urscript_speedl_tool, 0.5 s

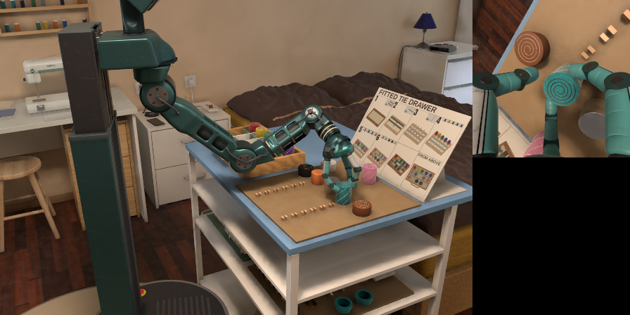R 327 649 1284, 23 91 -35, -51 42 75, 47, tips 0 -27 150, 29 17 152, -29 17 152. Base. Camera 724, -1 39 92, 100 3 0

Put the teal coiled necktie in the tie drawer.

speedl(in_tool([-0.002, -0.024, -0.106, 0.00, -0.02, -0.03]), a=5)
rq_move(208)
set_thumb([0.000, 0.003, -0.001])
set_index([-0.003, -0.002, -0.001])
set_middle([0.003, -0.003, -0.001])
set_base([0.000, 0.000, 0.000])
